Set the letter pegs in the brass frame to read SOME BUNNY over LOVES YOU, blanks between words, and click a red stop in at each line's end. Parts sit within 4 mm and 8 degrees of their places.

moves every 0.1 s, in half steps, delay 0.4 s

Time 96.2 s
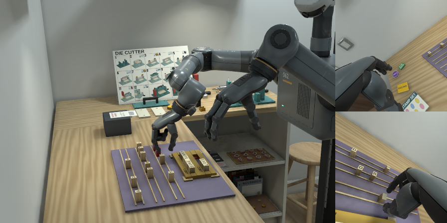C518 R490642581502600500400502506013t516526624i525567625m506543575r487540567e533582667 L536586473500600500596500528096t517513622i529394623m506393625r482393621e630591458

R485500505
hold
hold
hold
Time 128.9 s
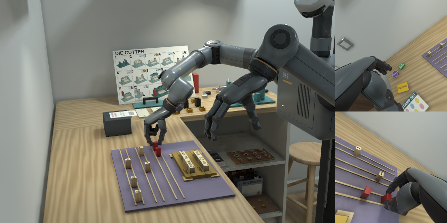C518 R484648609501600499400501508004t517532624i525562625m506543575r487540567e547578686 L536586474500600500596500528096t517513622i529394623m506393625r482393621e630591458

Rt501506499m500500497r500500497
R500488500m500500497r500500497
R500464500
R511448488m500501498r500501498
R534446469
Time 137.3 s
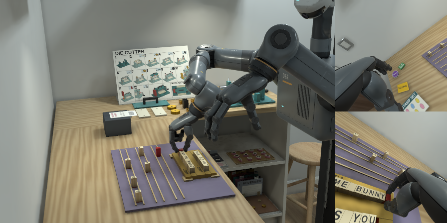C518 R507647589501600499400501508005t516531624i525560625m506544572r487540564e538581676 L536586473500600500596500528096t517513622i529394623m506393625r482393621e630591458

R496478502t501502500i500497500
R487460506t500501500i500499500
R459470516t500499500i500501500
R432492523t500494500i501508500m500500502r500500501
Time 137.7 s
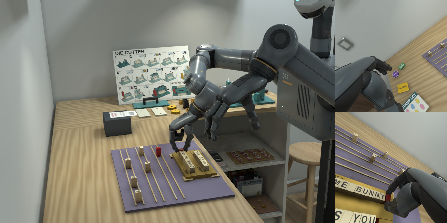C518 R507647589501600499400501508005t516531623i525560625m506544571r487540563e538581676 L536586473500600500596500528096t517513622i529394623m506393625r482393621e630591458

R423504525m500500503r500500502
R432508523m500500503r500500503
R452506516
R468502512m500500501
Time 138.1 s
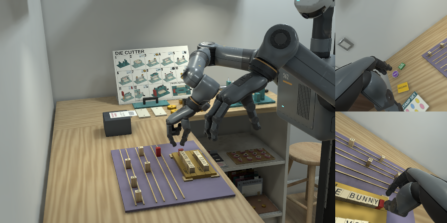C518 R503642591500600499400500508003t517532623i525559625m506544571r487540563e539578677 L536586473500600500596500528096t517513622i529394623m506393625r482393621e630591458

R485500505 L503498499
hold
hold
hold
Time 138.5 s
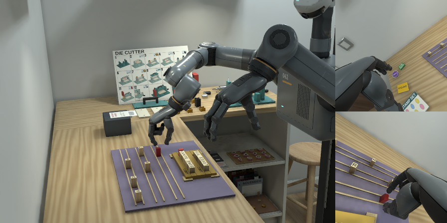C518 R489643595501600499400501508012t517526623i525566625m506544574r487540566e540579679 L536586473500600500596500528096t517513622i529394623m506393625r482393621e630591458

R500500500
R500502500
R500514500498498499500
R500526500498496499500t500503500i500498500
R500526500t500505500i500496500 L500500500
R500522500i500496500
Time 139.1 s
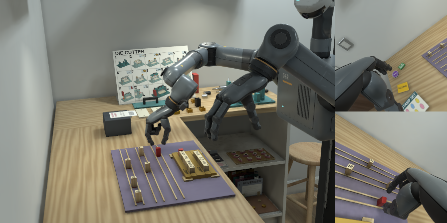C518 R487643596500600499400501508012t517526623i525566625m506544574r487540566e540579679 L536586473500600500596500528096t517513622i529394623m506393625r482393621e630591458

R500514500t500504500i500495500
R501508498t500504500i500495500
Rt500499500i500495500
R500502500t501502499i500497499
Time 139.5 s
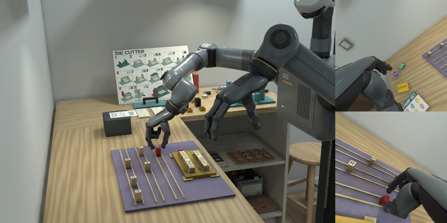C518 R487647596501600498400501506009t517529623i525565625m506544574r487540566e540581679 L536586473500600500596500528096t517513622i529394623m506393625r482393621e630591458

Rt501505499i500496498m500500497r500500497
hold
Rt501507499i500495499m500500497r500500497
Rm500500497r500500497
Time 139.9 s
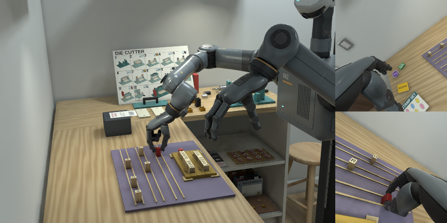C518 R487649596501600498400501506005t517531624i525561625m506544574r487540566e540581679 L536586473500600500596500528096t517513622i529394623m506393625r482393621e630591458

R500488500t501505499m500500497r500500497
R500464500
R518446497m500500498r500501498
R552446490
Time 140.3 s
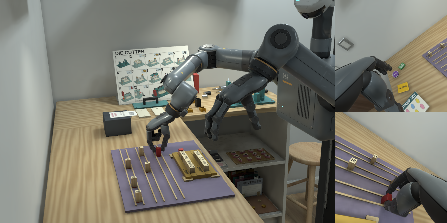C518 R487649596501600498400501506004t517532624i525561625m506544571r487540563e540581679 L536586473500600500596500528096t517513622i529394623m506393625r482393621e630591458

R582462482 L502500501
R600486479
R600498479 L500500500
R590502480
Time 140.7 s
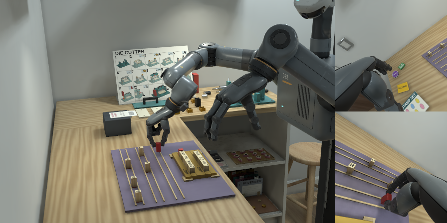C518 R488643596501600498400501506004t517532624i525560625m506544568r487541560e541579679 L536586473500600500596499528096t517513622i529394623m506393625r482393621e630591458

R570502482
R548502488501498498500
R529502494
hold
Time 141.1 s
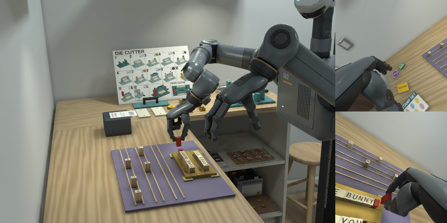C518 R508638591501600498400501506004t517532624i525560625m506544568r487541560e541576680 L536586473500600500596500528096t517513622i529394623m506393625r482393621e630591458

R502500501
hold
hold
R500514500
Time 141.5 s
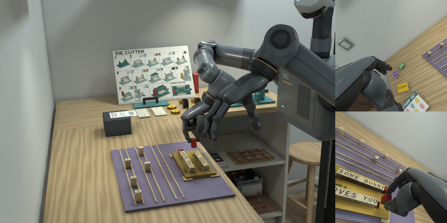C518 R519638589501600499400501505004t517532624i525560625m506544568r487541560e540577677 L536586473500600500596500528096t517513622i529394623m506393625r482393621e630591458

R501526498499502502500
R502528497 L500500500
R502526497
R501522498
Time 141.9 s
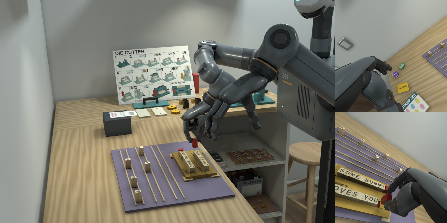C518 R520638589501600499400501505004t517532624i525560625m506544568r487541560e540577677 L536586473500600500596500528096t517513622i529394623m506393625r482393621e630591458

R501518498
R500516500
R500514500t501504499i500496498
R500508500t500501500i500498500
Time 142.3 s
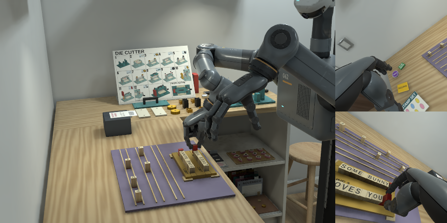C518 R520644588500600498400501506004t517532624i525560625m506544568r487541560e538580676 L536586473500600500596500528096t517513622i529394623m506393625r482393621e630591458

R500504500t500499500i500501500
Rt500499500i500501500
Rt500498500i500502500
Rt500497500i500503500
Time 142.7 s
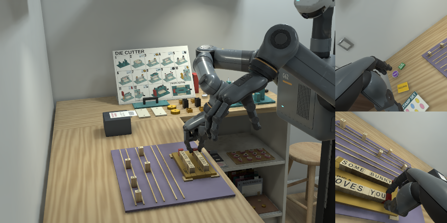C518 R520648588501600498400501506004t517532624i525561625m506544568r487541560e538582676 L536586473500600500596500528096t517513622i529394623m506393625r482393621e630591458

Rt500495500i500506500m500500501r500500501
Ri500504500m500500504r500499504
Rm500500505r500499505
R500496500t501500500m500500505r500499505
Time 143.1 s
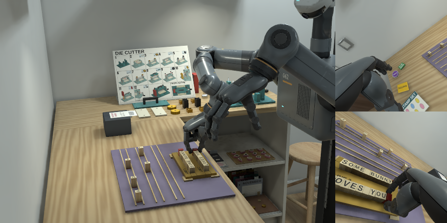C518 R520648588500600498400501506007t516530624i525563625m506544568r487541560e538582676 L536586473500600500596500528096t517513622i529394623m506393625r482393621e630591458

R500474500
R502456501m500500502r500500502e503472502
R519464506
R536486509501502498500
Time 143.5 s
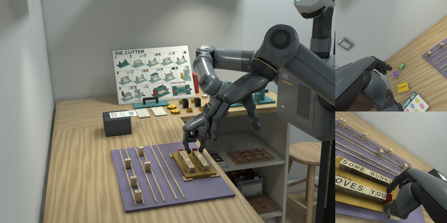C518 R520648588500600498400501506013t516526624i525567625m506543572r487540564e538582675 L536586473500600500596500528096t517513622i529394623m506393625r482393621e630591458

R527500506
R509508500
R500514500
R500514500
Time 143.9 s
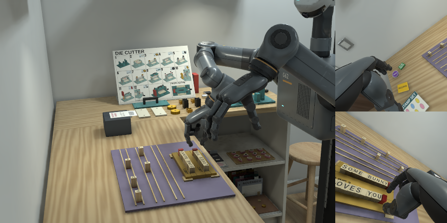C518 R523641589500600498400501506013t517526624i525567625m506543574r487540566e539578676 L536586473500600500596500528096t517513622i529394623m506393625r482393621e630591458

R502514501
R502514501
R503518502
R503522502
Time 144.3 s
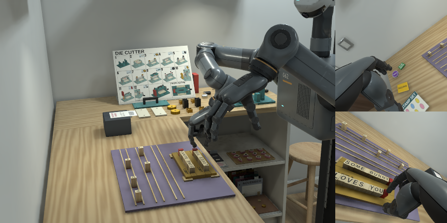C518 R525643589501600499400501507013t517526624i525567625m506543574r487540567e539578676 L536586473500600500596500528096t517513622i529394623m506393625r482393621e630591458

R505530503502500497500i500501500
R505536503
R507536504
R507538504i500502501
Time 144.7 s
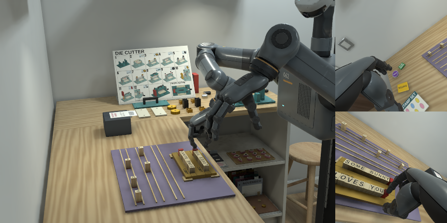C518 R525644589499600498400499507012t517526624i525566625m506543574r487540567e538579676 L537586473500600500596500528096t517513622i529394623m506393625r482393621e630591458

R507538504i500502502
R507534504
R508522502i500503503
R504510500
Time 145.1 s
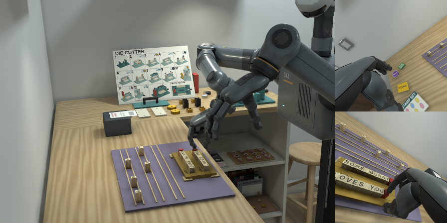C518 R524645589497600497400497508012t517526624i525566623m506543574r487540567e538580676 L537586473500600500596500528096t517513622i529394623m506393625r482393621e630591458

R500496500
R497486498i500502501
R480490495
R465500496i500499499
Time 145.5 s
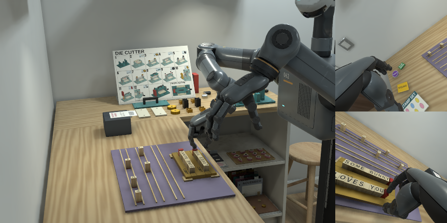C518 R525644589497600498400498507013t517526624i525567625m506543574r487540567e538579676 L537586473500600500596500528096t517513622i529394623m506393625r482393621e630591458

R473504499
hold
L499500502
R500500500
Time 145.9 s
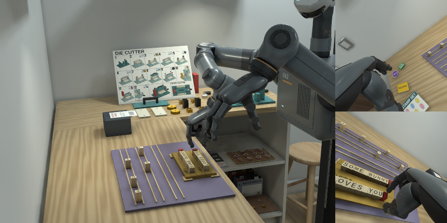C518 R522643589501600499400501507013t517526624i525568626m506543574r487540567e538579676 L536586473500600500596500528096t517513622i529394623m506393625r482393621e630591458

R500502500 L500500500
R501514498
R502526497t500503500i500496500
R501526498t500505500i500494500
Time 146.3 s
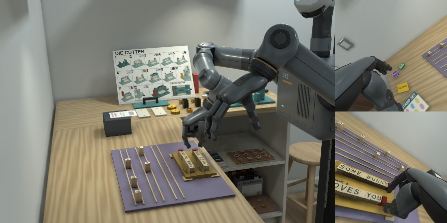C518 R520643589501600499400501507013t517526624i525567625m506543574r487540567e538579676 L536586473500600500596500528096t517513622i529394623m506393625r482393621e630591458

R500518500t500505500i500494500
R502512501t500505500i500494500
R500508500t500500499i500494500
R500504500502500501500t500502499i500497499 L501500498
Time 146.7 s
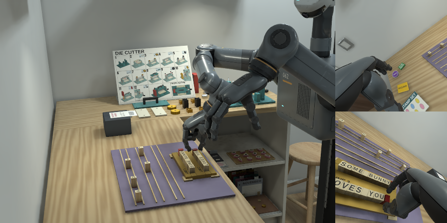C518 R520647588501600499400501507010t517528624i525565625m506543574r487540567e538580675 L536586473500600500596500528096t517513622i529394623m506393625r482393621e630591458

Rt500503499i500497498m500500499r500500498
Rm500500498
Rm500500497r500500498
R500500500r500500498 L501500503
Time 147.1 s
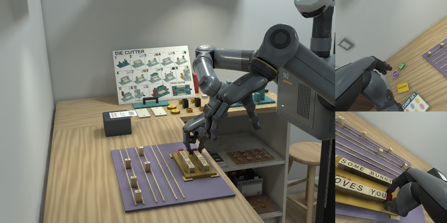C518 R520649588501600499400501507005t517530624i525560626m506543574r487540567e538582675 L536586473500600500596500528096t517513622i529394623m506393625r482393621e630591458

hold
R500498500
R500494500
R500490500
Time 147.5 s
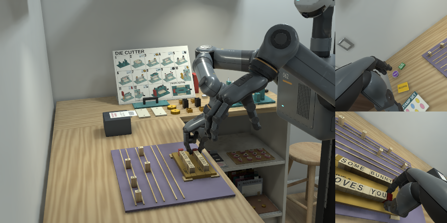C518 R520649588500600500400501507004t517531623i525560625m506544572r487540564e537582674 L536586473500600500596500528096t517513622i529394623m506393625r482393621e630591458

R500488500
hold
R500496500
R500496500
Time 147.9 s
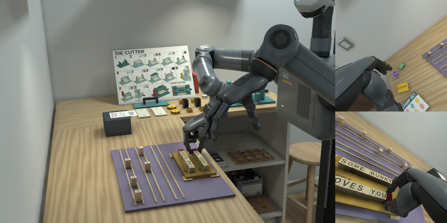C518 R520648588501600500400501507005t516531623i525560625m506543571r487540563e537582674 L536586473500600500596500528096t517513622i529394623m506393625r482393621e630591458

hold
hold
hold
R500484500t501502500i500499500
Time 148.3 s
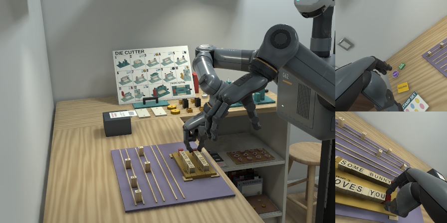C518 R520647588501600500400501507005t516531623i525560625m506543571r487540563e537581675 L536586473500600500596500528096t517513622i529394623m506393625r482393621e630591458

R499462502t500499500i500499500
R492440502i500501500
R484426504t500494500i501507500m500500501r500500501
R470428508t500489500i501512500m500500502r500500502
R462438510t500491500i501510500m500500503r500500503
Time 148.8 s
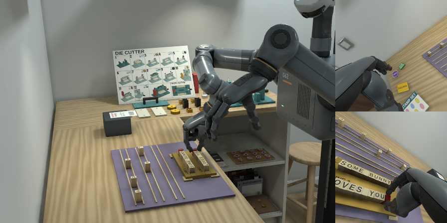C518 R520646588501600500400501507005t516531624i525560625m506543571r487540563e537580675 L536586473500600500596500528096t517513622i529394623m506393625r482393621e630591458

R465456510
R475472507
R486486504i500501500
hold
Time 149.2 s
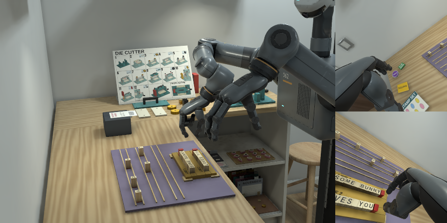C518 R516631589500600500400500507013t517525624i525566625m506543572r487540564e540574677 L536586473500600500596500528096t517513622i529394623m506393625r482393621e630591458

hold
R501500498
hold
hold
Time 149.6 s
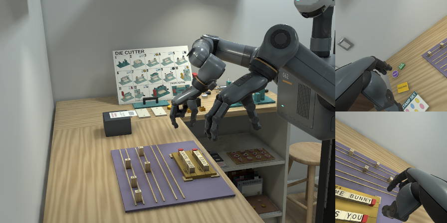C518 R510624591501600500400501507021t516520624i526572625m506543574r487540566e542571679 L536586473500600500596500528096t517513622i529394623m506393625r482393621e630591458

hold
hold
hold
hold
